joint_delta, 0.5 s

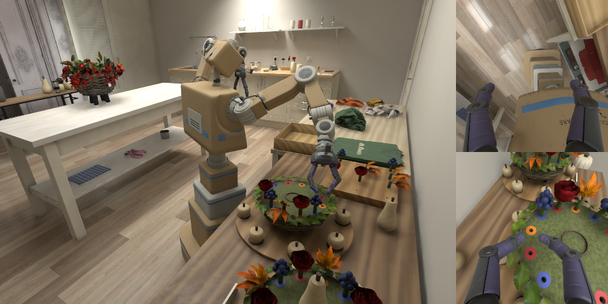R joints 124 19 109 113 1 13 -11, 52 -731 149, -54 -53 -65, -71 71 0, 22, tips 0 -20 146, 0 19 147. L joints 154 17 -93 110 -82 60 -84, 251 131 315, 0 0 -100, 0 -100 0, 126, tips 0 75 146, 0 -74 147. Torso joints 433. Base. Camera -580 -1238 648, 43 80 -42, 87 -48 -4

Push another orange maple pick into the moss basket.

R500325606519511532527501t500500500i500500500 L501499501499500501501500 B500500500
